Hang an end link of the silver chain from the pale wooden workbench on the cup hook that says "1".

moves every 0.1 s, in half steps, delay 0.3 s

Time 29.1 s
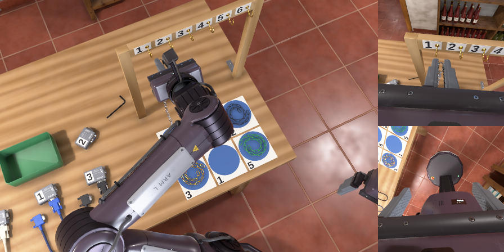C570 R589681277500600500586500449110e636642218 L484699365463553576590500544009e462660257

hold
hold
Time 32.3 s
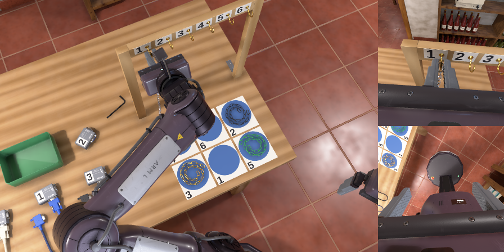C570 R589681277500600500586500449110e636642218 L477706374460544581590500544009e459664260

L501504496518500510500
L501502496518500508500
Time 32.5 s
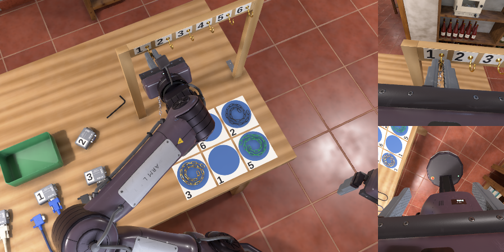C570 R589681277500600500586500449110e636642218 L477706374459536584590500544009e458665259

L502502494516500508500
L502500494513500506500
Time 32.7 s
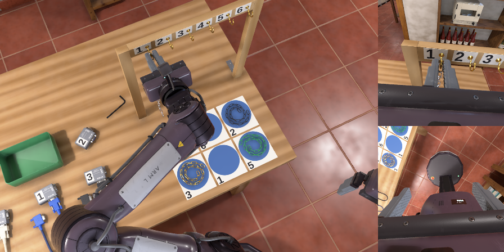C570 R589681277500600500586500449110e636642218 L477707373458529586590500544009e458665260

L501498496509500505500
hold
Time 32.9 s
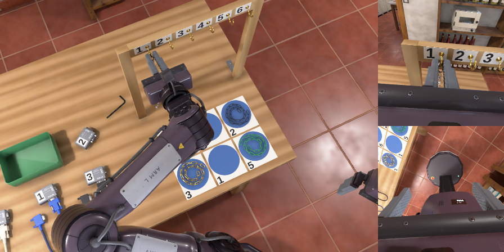C570 R589681277500600500586500449110e636642218 L477707373457521588590500544009e458665260

hold
hold
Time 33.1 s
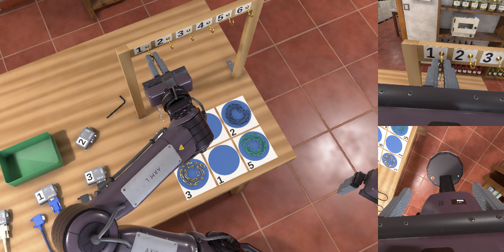C570 R589681277500600500586500449110e636642218 L477708373456516589590500544009e458665261

hold
hold
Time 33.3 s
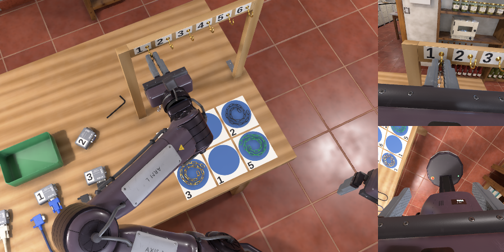C570 R589681277500600500586500449110e636642218 L477708373456514589590500544009e458665261

hold
L501498496
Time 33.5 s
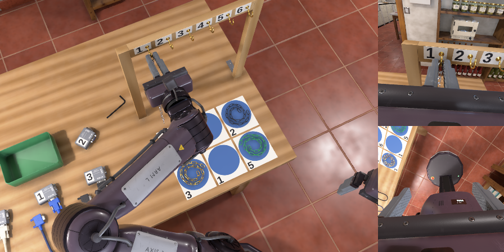C570 R589681277500600500586500449110e636642218 L477708373456514589590500544009e458665261

hold
hold
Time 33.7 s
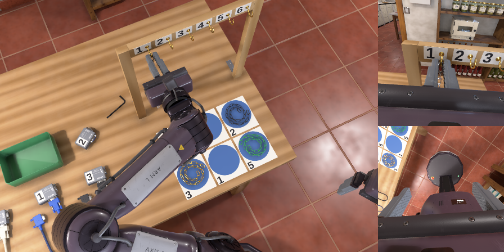C570 R589681277500600500586500449110e636642218 L477708373456514589590500544009e458665261

hold
hold
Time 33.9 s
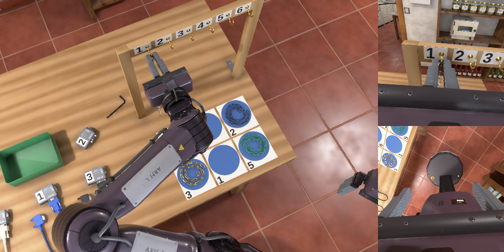C570 R589681277500600500586500449110e636642218 L477708373456514589590500544009e458665261

hold
hold
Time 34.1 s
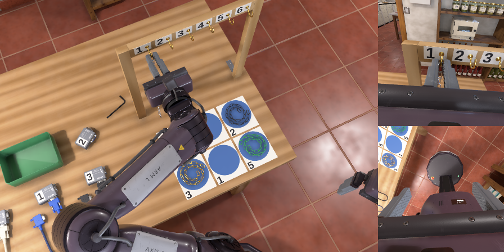C570 R589681277500600500586500449110e636642218 L477708373456514589590500544009e458665261

hold
hold
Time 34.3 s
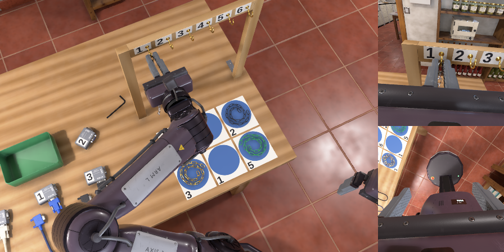C570 R589681277500600500586500449110e636642218 L477708373456514589590500544009e458665261

hold
hold
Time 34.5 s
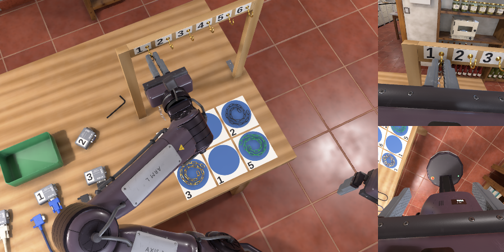C570 R589681277500600500586500449110e636642218 L477708373456514589590500544009e458665261

hold
hold
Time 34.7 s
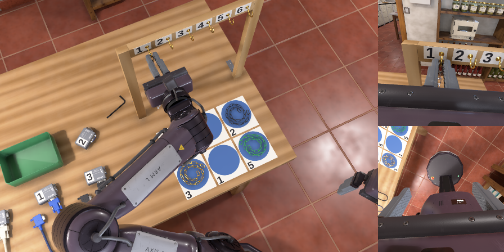C570 R589681277500600500586500449110e636642218 L477708373456514589590500544009e458665261

hold
hold
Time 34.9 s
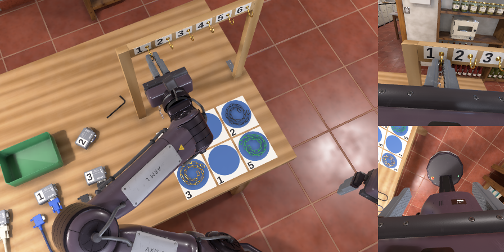C570 R589681277500600500586500449110e636642218 L477708373456514589590500544009e458665261

hold
hold
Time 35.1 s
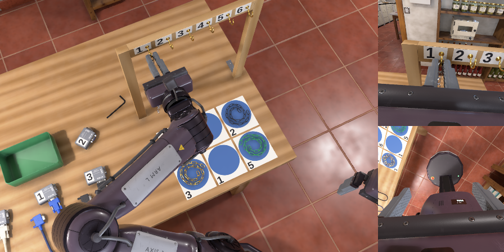C570 R589681277500600500586500449110e636642218 L477708373456514589590500544009e458665261

hold
hold
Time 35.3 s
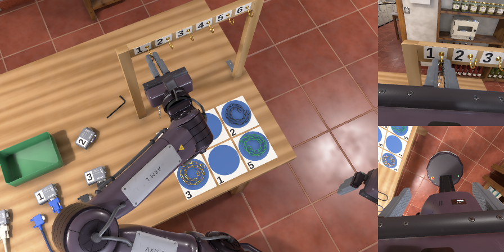C570 R589681277500600500586500449110e636642218 L477708373456514589590500544009e458665261

hold
hold
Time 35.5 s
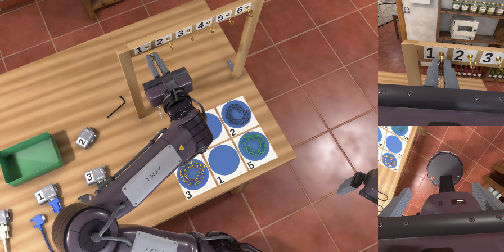C570 R589681277500600500586500449110e636642218 L477708373456514589590500544009e458665261

hold
hold
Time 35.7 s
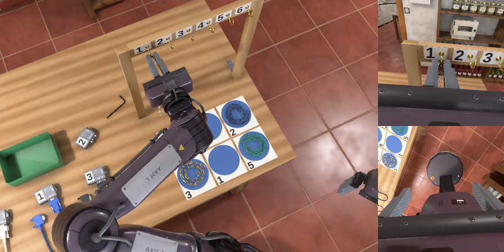C570 R589681277500600500586500449110e636642218 L477708373456514589590500544009e458665261

hold
hold
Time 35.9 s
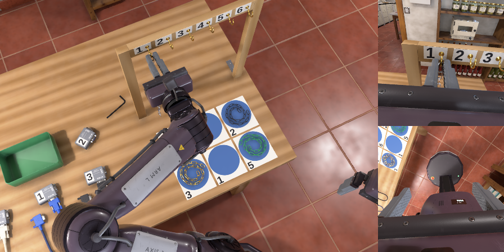C570 R589681277500600500586500449110e636642218 L477708373456514589590500544009e458665261

hold
hold
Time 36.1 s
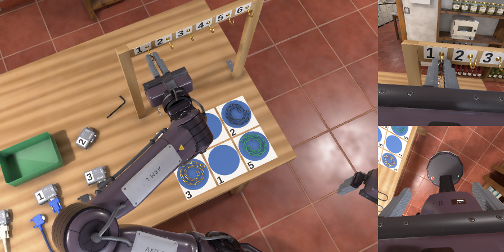C570 R589681277500600500586500449110e636642218 L477708373456514589590500544009e458665261

hold
hold
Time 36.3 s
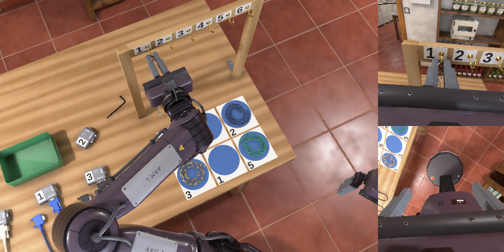C570 R589681277500600500586500449110e636642218 L477708373456514589590500544009e458665261

hold
L501498496500500500513
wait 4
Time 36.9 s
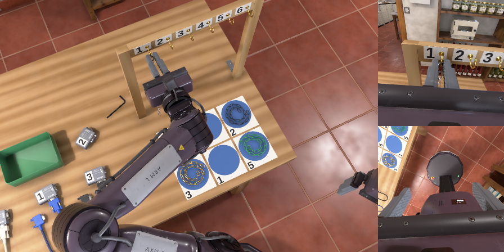C570 R589681277500600500586500449110e636642218 L477708373456514589590500544009e458665261

hold
L501498496500500500508
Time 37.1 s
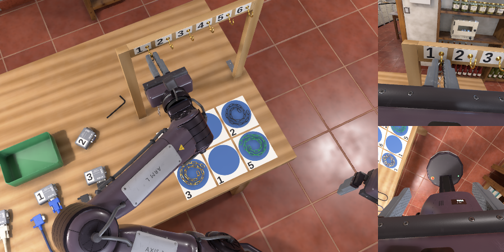C570 R589681277500600500586500449110e636642218 L477708373456514589590500544016e458665261

L504496489
L509494480497500497500
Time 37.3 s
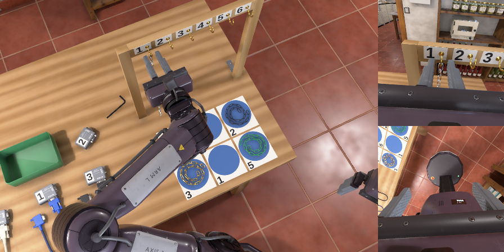C570 R589681277500600500586500449110e636642218 L477708373456514589590500544022e458665261

L515492467491502495500e492512491
L522492452487502494500
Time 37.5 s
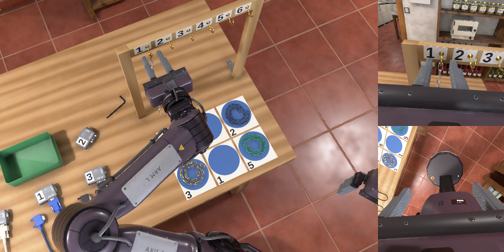C570 R589681277500600500586500449110e636642218 L477708373456514589590500544030e458665261

L528490440485500493500
L533488433484500492500
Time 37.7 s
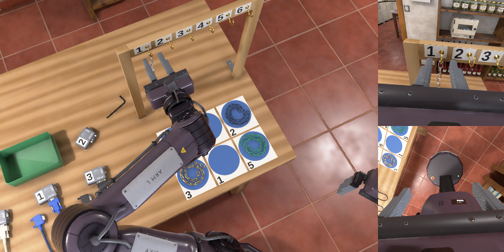C570 R589681277500600500586500449110e636642218 L478707371457517588590500544030e458665260

L529490436482498492500
L524490445484498492500
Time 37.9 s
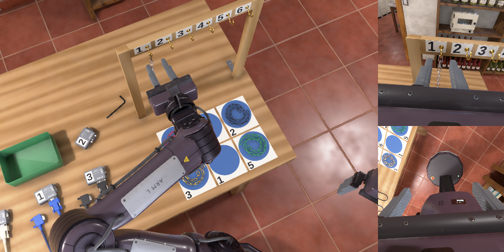C570 R589681277500600500586500449110e636642218 L481707365458522588590500543030e457666258

L517492459489500494500
L511496474493500496500
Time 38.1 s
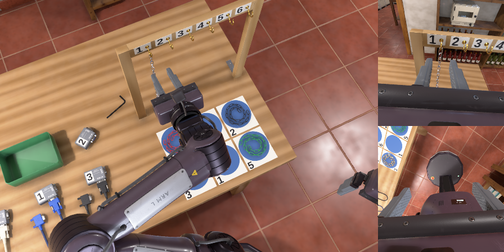C570 R589681277500600500586500449110e636642218 L484705358459529586590500543030e457665255

L507498485
hold
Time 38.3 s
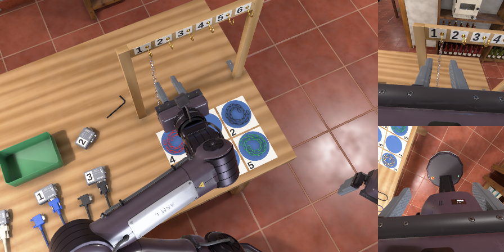C570 R589681277500600500586500449110e636642218 L487705352459535584590500544030e458664253

hold
hold
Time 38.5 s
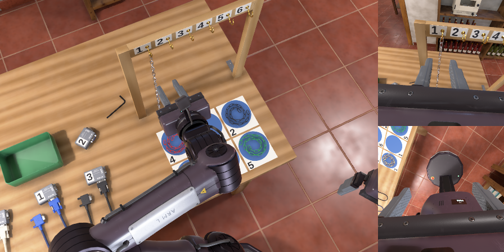C570 R589681277500600500586500449110e636643218 L488704350460537583590500544030e458664251

hold
hold
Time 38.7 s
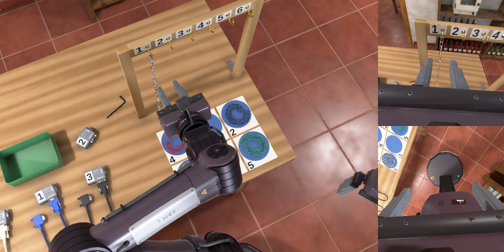C570 R589681277500600500586500449110e636643218 L488705350460538583590500544030e458664251

hold
hold
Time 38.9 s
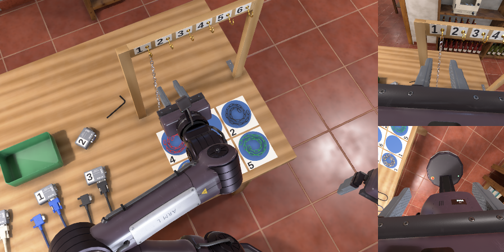C570 R589681277500600500586500449110e636643218 L488705350460538583590500544030e458663251

hold
hold
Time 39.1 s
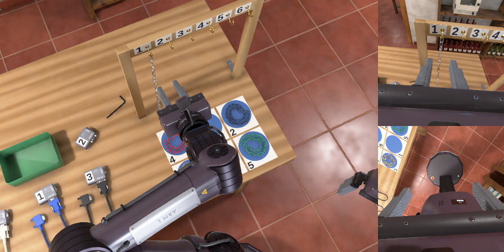C570 R589681277500600500586500449110e636642218 L488705350460538583590500544030e458663251

hold
hold
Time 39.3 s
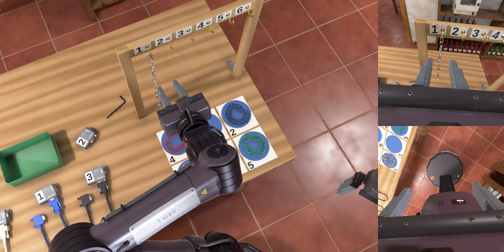C570 R589681277500600500586500449110e636642218 L488705350460538583590500544030e458663251

hold
hold
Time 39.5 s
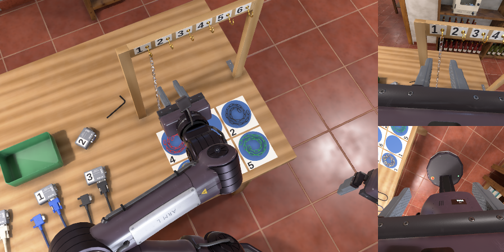C570 R589681277500600500586500449110e636642218 L488705350460538583590500544030e458663251

hold
hold
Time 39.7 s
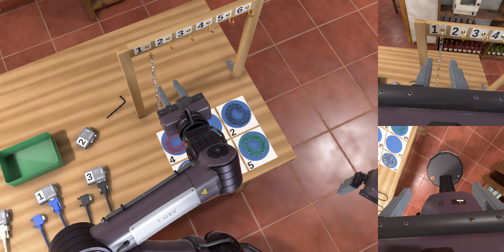C570 R589681277500600500586500449110e636642218 L488705350460538583590500544030e458663251

hold
hold
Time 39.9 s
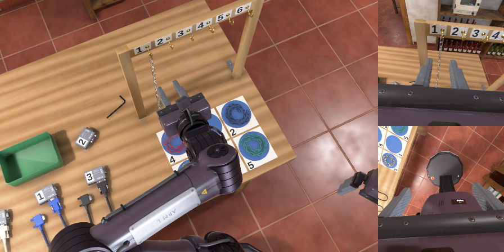C570 R589681277500600500586500449110e636642218 L488705350460538583590500544030e458663251

hold
hold
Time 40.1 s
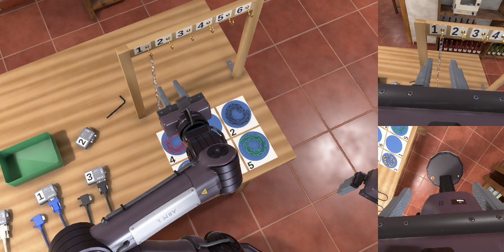C570 R589681277500600500586500449110e636642218 L488705350460538583590500544030e458663251

done
